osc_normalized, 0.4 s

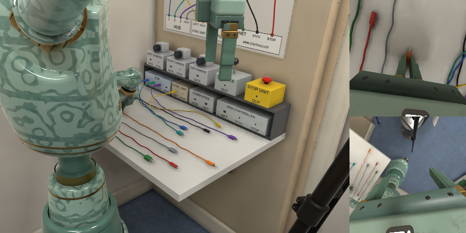R 349 -298 451, 0 0 -100, 0 -100 0, 110. L 112 474 15, -30 40 -87, 79 62 0, 11. Base. Camera 205 -860 611, 11 90 -43, 99 -10 4

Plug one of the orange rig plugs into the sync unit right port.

[0.000, 0.000, 0.000, 0.000, 0.000, 0.000, -1.00, 0.020, 0.001, 0.125, -0.012, 0.002, -0.076, 1.00, 0.000, 0.000, 0.000]
